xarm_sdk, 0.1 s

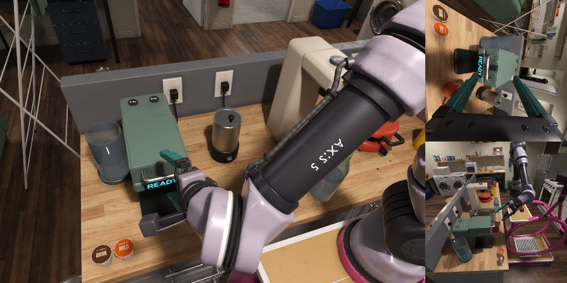R 449 351 1214, 82 17 -54, 55 0 83, 80. Camera 115 397 1661, 64 -26 -72, -32 -95 5
arm.set_servo_cartesian([448.7, 351.3, 1213.5, 123.1, -5.6, 98.1])
arm.set_gripper_position(845)

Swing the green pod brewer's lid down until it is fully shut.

finish()
